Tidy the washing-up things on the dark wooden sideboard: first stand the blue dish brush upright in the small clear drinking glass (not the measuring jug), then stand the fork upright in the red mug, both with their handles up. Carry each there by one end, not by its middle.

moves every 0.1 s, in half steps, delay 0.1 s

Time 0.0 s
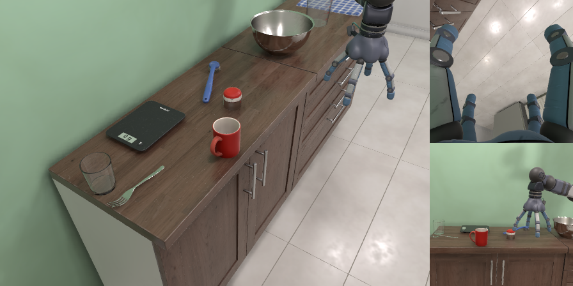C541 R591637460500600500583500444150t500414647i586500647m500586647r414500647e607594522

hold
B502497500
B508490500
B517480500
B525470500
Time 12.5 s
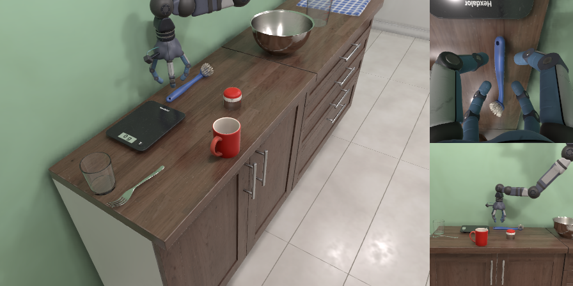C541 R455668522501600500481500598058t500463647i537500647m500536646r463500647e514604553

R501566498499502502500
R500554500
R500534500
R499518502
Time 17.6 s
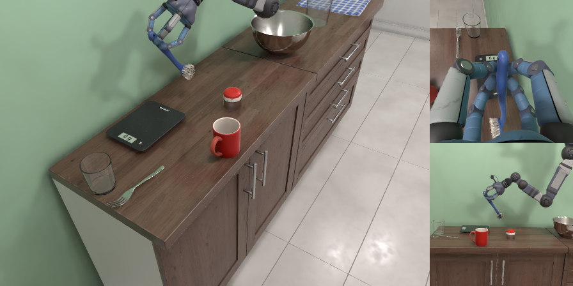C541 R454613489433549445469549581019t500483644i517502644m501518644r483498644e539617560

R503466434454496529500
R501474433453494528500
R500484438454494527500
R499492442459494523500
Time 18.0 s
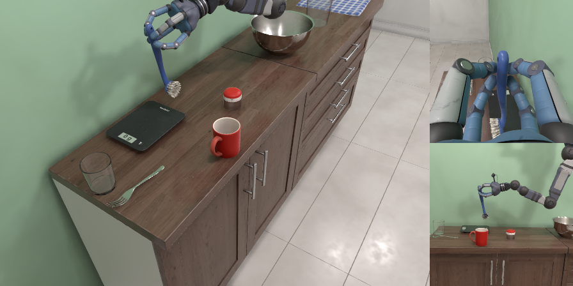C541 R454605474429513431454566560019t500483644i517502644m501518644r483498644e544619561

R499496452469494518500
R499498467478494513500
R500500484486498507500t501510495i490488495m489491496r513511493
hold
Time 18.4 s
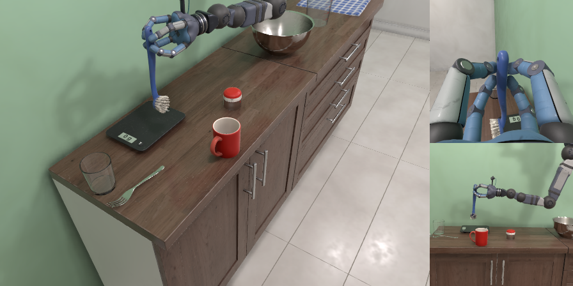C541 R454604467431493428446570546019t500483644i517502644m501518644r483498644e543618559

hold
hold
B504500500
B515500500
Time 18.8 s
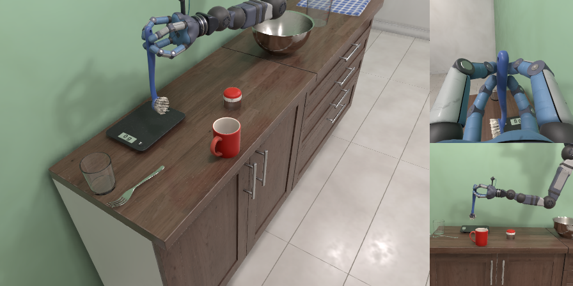C541 R454604466431493428446571546019t500483644i517502644m501518644r483499644e543618559

B529499500
B541499500
B550499500
B557499500
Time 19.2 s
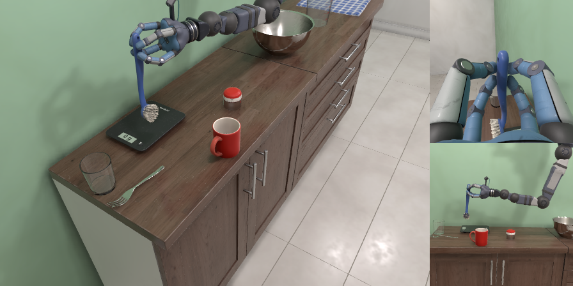C541 R444604453431493428446571546019t500483644i517503644m501518644r483499644e534618546

R498500499 B561499500
B562499500
B559499500
B553499500
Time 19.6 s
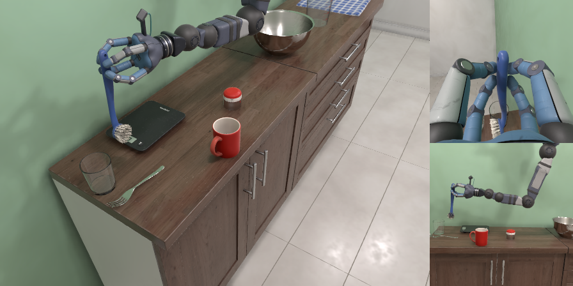C541 R430604433431493428446571546019t500483644i517503644m501518644r483499644e522618529

B545499500
B534499500
B521500500
B508500500
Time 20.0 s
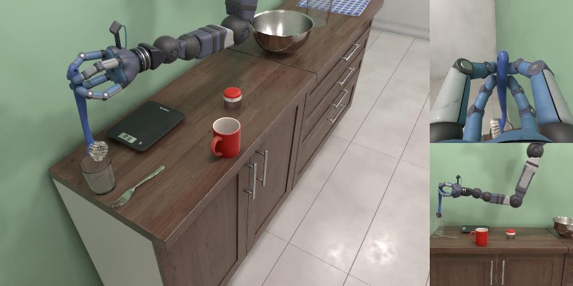C541 R419604418431493428446571546019t500483644i517503644m501518644r483499644e509618511

hold
hold
R493506505500502500500 B501500500
R485516508
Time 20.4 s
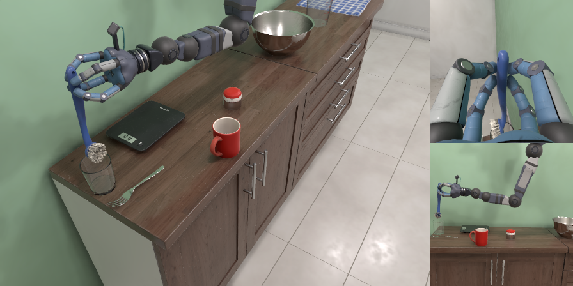C541 R419605418430493428446571546019t500483644i517503644m501518644r483499644e509618511

R485532508500502500500
R487548510
R492560506500502500500
R496564502
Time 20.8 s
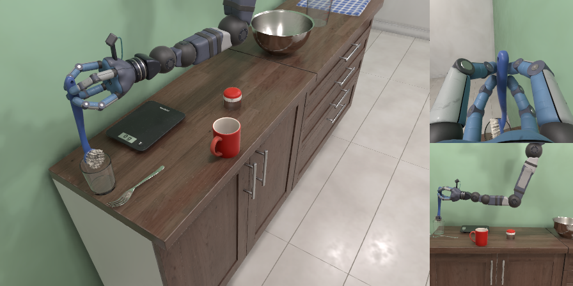C541 R416615420429493430447571547019t500483644i517503644m501518644r483499644e508618511

R501562498
R500556500
R500544500
R500530500
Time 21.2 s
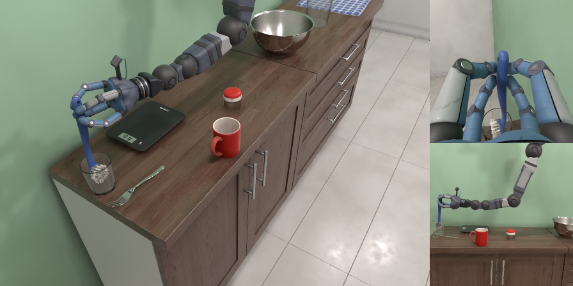C541 R416626420429493430447571547019t500483644i517503644m501518644r483499644e507618510

R500518500
R500510500
hold
hold
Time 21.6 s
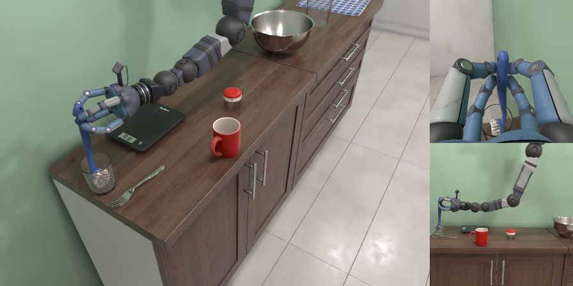C541 R416629420429493430447571547019t500483644i517503644m501518644r483499644e507618509

R500500500
hold
Rt501508496i492495496m496493496r510504495
Rt500503499i497497499m497497499r503503499
Rt500499500i500499500m500501500r499500500
Ri501499500
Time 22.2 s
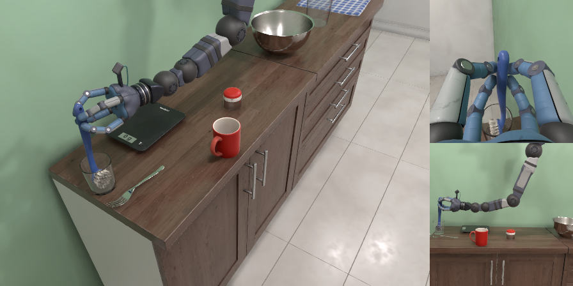C541 R416630420429493430447571547021t500482645i518504645m502519644r482498645e507618509

Rt500499500i501499500m499501500r499501500
Rt500499500i501499500m499501500r499501500
Rt500497500i503498500m499503500r497501500
Rt500491500i509497500m498509501r491502500
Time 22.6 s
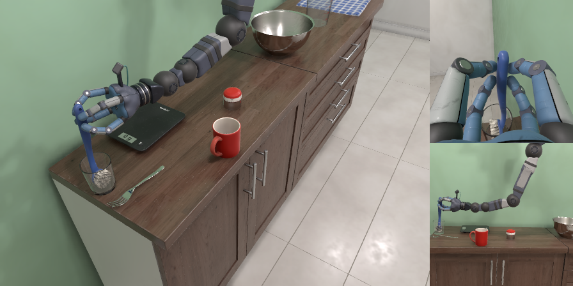C541 R416629420429493430447571547025t500480645i519503645m502521644r480498645e507618509

Rt500487501i515497501m498514502r486502501
Ri512498502m499511502
Rt500494501
Rr497500501
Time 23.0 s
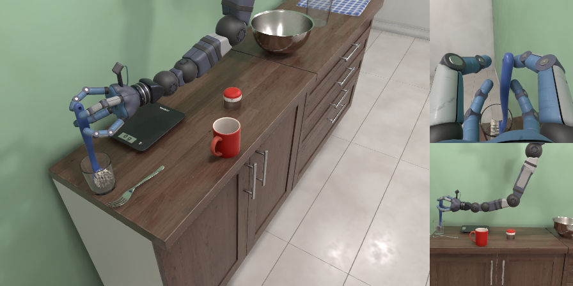C541 R416629420429493430447571547050t500467646i533501646m500533646r467500646e507618509

hold
hold
R509498508t500496500i504500500m500504500r496500500
R520494520t500492500i508500500m500508500r493500500
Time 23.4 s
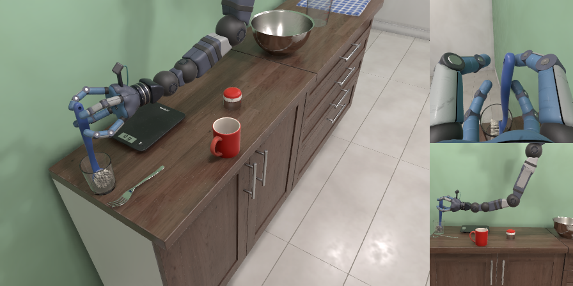C541 R416629420429493430447571547053t500466646i534500647m500534646r465500647e507618510

R537490537t500491500i509500500m500509500r492500500
R550482550
R560484559504500501500
R562486557510500503500
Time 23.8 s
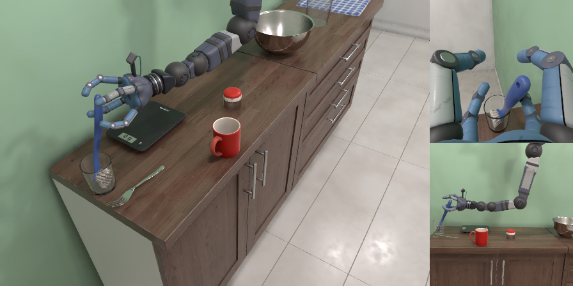C541 R427626430429494430447570548070t500457646i543500647m500543646r458500647e518621521

R555496546524500509500
R544508535538498517500t500501500i498500500m500499500r502500500
R534520518554494522500t500505500i495500500m500495500r506500500
R526532506565492526500t500508500i491500500m500492500r509500500
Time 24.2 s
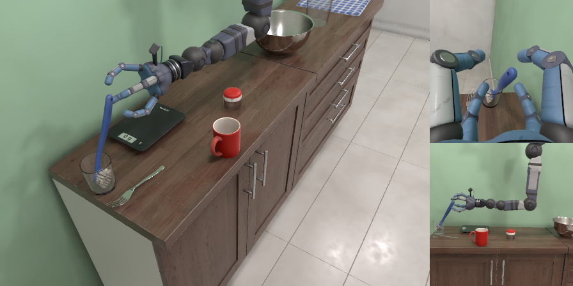C541 R436627438430504429441553561069t500457646i542500647m500543646r458500647e527622529

R521534500571488528500t500510500i489500500m500489500r511500500
R518536497573482528500t500511500i489500500m500489500r511500500
R515534494572478527500t500504500i495500500m500495500r505500500
R515532492572474527500t500504500i495500500m500495500r504500500
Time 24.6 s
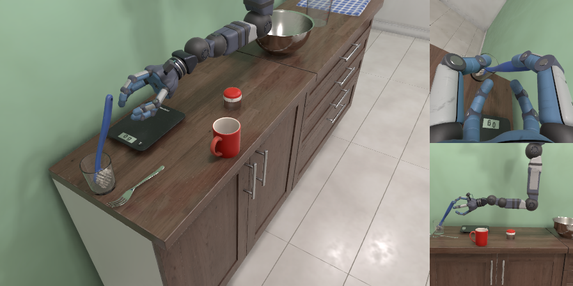C541 R441637438435531430426496567044t500470646i530500647m500530646r471500647e528622530

R512532489570468525500i496500499m500497499r504500499
R509532489569464524500t500506498i491500497m500491497r510500497
R507530488567462523500t500502500i499500500m500498500r501500500
R509530484564458520500t500503499i496500499m500496499r504500499
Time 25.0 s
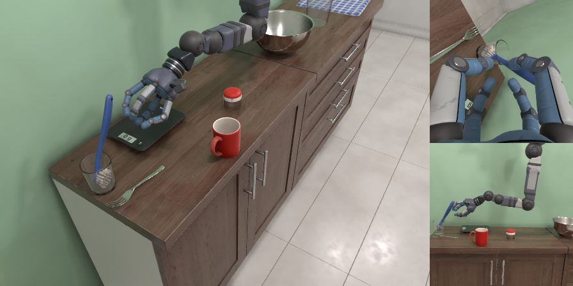C541 R444644436444554437418454533034t500474645i524500645m500525645r477500645e523622525

R507530482563454519500t500499501i503500501m500502501r496500501
R506528484562450516500m500502501
R506526484559448513500
R503526484556446511500
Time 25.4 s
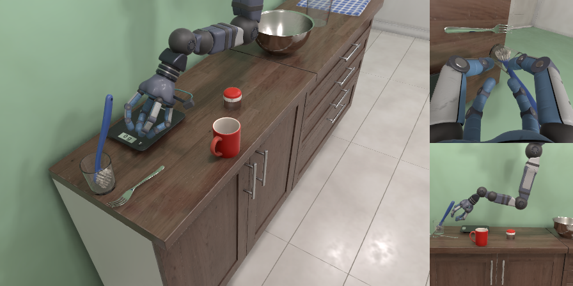C541 R445650433456572447421440484036t500474646i526500646m500526646r474500646e516621517

R506528484553442508500
R504526485550440506500
R505524488544446503500
R505520488536452501500e450474460
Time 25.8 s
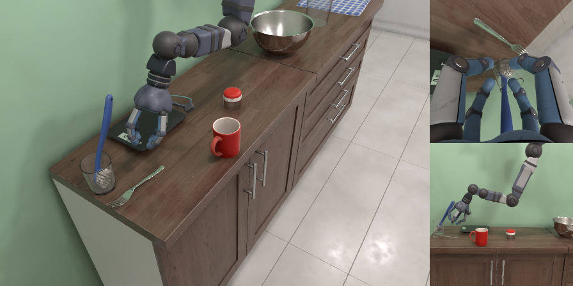C541 R447657430472589465447455428037t500473646i526500646m500527646r474500646e505616504

R506518490531456500500e443468462
R504518493525462498500e439462461
R505518491519466495500
R502516494518468494500
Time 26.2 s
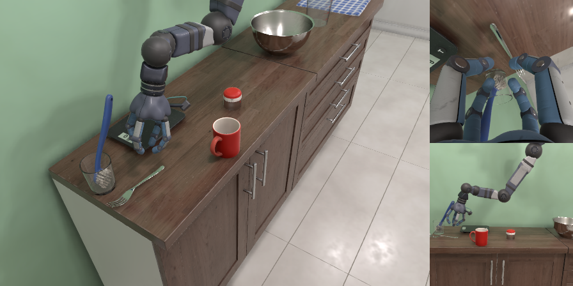C541 R448661429481595476472471408037t500473646i526500646m500527646r474500646e493609496

R504516493519468495500
R504518493522462492500
R506520492526452491500
R502514491521458491500
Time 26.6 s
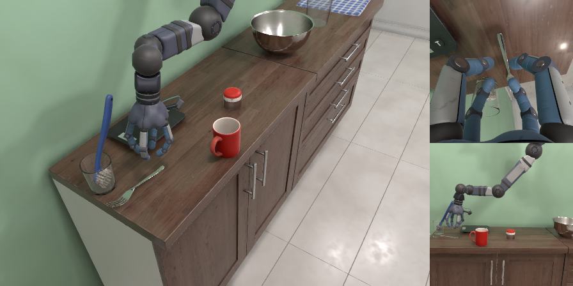C541 R449664428491599489500489401037t500473646i526500646m500527646r474500646e487601488

R507512495514470493500
R501506498508484496500
hold
hold
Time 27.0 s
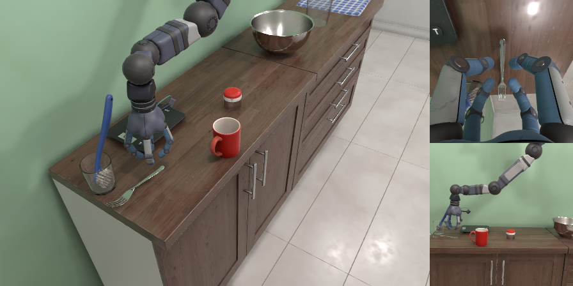C541 R450666427496600495514495401037t500473646i526500646m500527646r474500646e486598485

R503512500
R504522498e536524504
R508534499e542522496
R506546500e529510493
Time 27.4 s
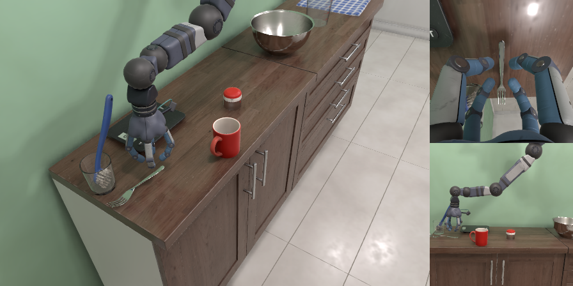C541 R451671427497600495514495401037t500473646i526500646m500527646r474500646e491601484

R507554504499498502500
R502548501
R501532498
R500518497
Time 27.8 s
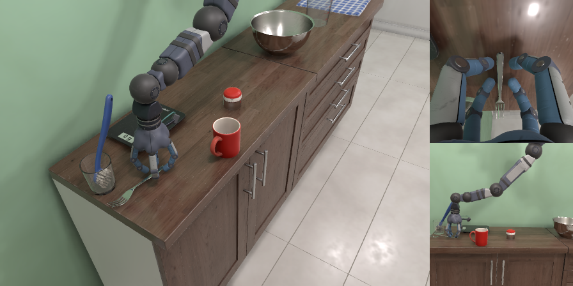C541 R451680427496600494515495401037t500473646i526500646m500527646r474500646e492600483

R500510500
R501508498
Rt500503501i497500501m500496501r503500501
Rt500507501i493500501m500493501r507500501
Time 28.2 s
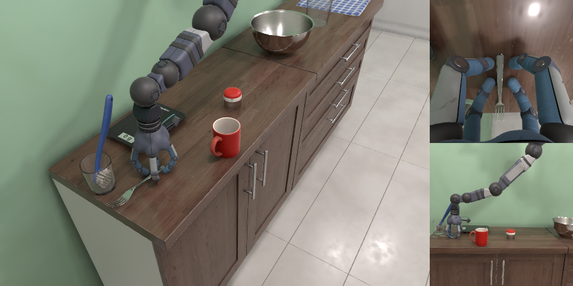C541 R451681427496600495515495401036t500474646i526500646m500526647r474500646e492600482

Rt500510501i490500501m500490500r510500500
Ri490500500m500494499r506500499
Rt500504500i495500500m500494499r506500499
Ri498500499m500497499r503500499
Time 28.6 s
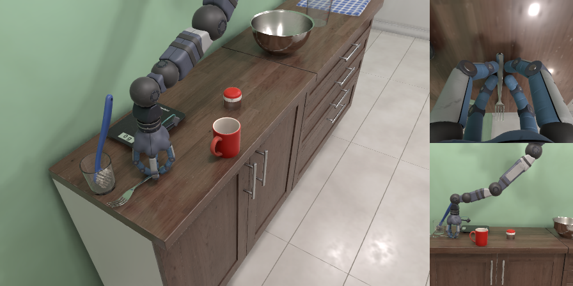C541 R451681427496600495515495401017t500484646i515500646m500518647r482500646e492600482

Rt500505498i494500497m500491497r509500497
Rt500509496i488500494m500487494r513500494
Rt500509496i487500493m500486493r514500493
hold
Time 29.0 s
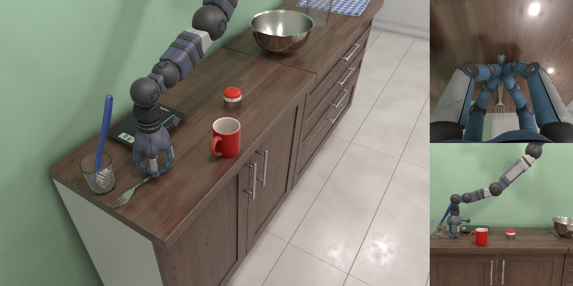C541 R451682427496600494515495401006t500489645i512501645m501511644r489498644e492600482

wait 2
R503502503
R503496503
R503488503
R504468498499504502500
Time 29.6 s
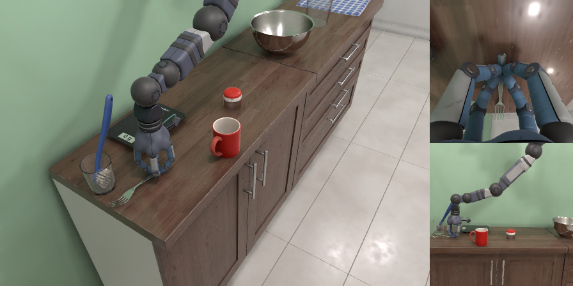C541 R452681427496600494515495401005t500489645i512502644m501511644r489498644e492600483

R510452498496510502500
R524442497492522504500
R541442498486536504500
R558446496477550502500
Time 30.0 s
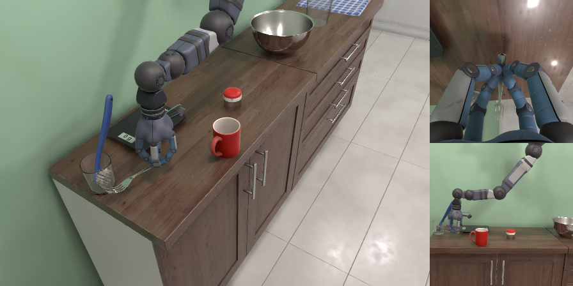C541 R457669426492599489499489401005t500489645i512502644m501511644r489498644e499608489

R565450497472560500500
R568450500470566495500
R564448502467566493500
R560446503465564489500
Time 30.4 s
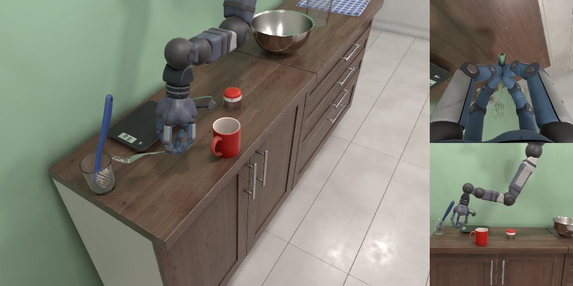C541 R469658426486596474459471414005t500489645i512502644m501511644r489498644e508614497

R556444505463562485500
R549442507463560482500
R543444510464560478500
R539446512462558473500
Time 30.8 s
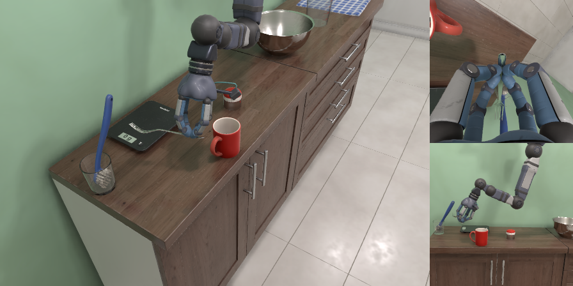C541 R481644427480587455419459458005t500489645i512502644m501510644r489498644e518620510

R537448515461556472500
R533452517460554469500
R528454516460552466500
R526458516460550464500
